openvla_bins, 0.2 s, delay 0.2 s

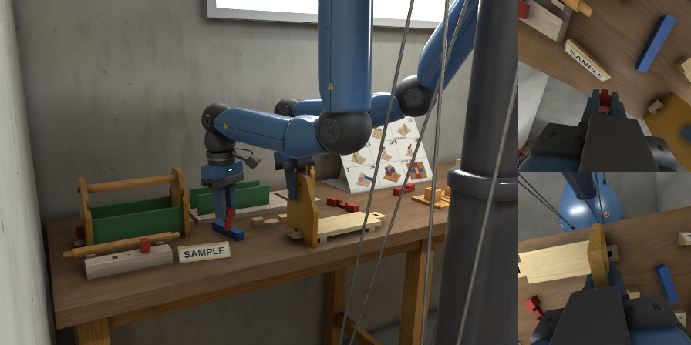R 104 61 1148, 12 99 -1, -89 10 -44, 18. L -80 96 1033, 5 97 25, 66 -22 72, 21. Base. Camera 457, 0 -97 -24

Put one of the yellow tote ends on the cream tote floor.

128 128 128 128 128 128 126 128 128 128 128 128 128 0 128 128 128
